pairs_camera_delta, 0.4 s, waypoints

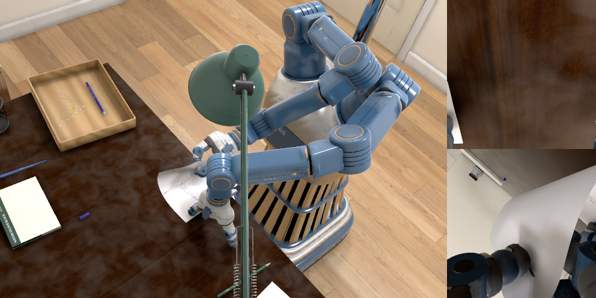R -69 44 1372, -82 54 -21, 51 84 18, 0, tips 0 -5 111, 15 18 117, -16 8 117. L -25 200 1332, -9 67 74, 70 57 -43, 115, tips 0 72 116, 15 -70 118, -16 -70 118. Camera 1175, 13 -63 -77

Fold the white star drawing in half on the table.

R: position x=+14 y=+23 z=-3 rotation rx=+19.7 ry=-8.3 rz=+4.3 grip=+1 thumb thumb_x=+0 thumb_y=+0 thumb_z=-1 index index_x=+0 index_y=+0 index_z=+0 middle middle_x=+0 middle_y=-3 middle_z=-2 | L: position x=+0 y=+1 z=+2 rotation rx=-0.3 ry=+0.4 rz=-0.3 thumb thumb_x=+0 thumb_y=+0 thumb_z=+0 index index_x=+0 index_y=+0 index_z=+0 middle middle_x=+0 middle_y=+1 middle_z=+1
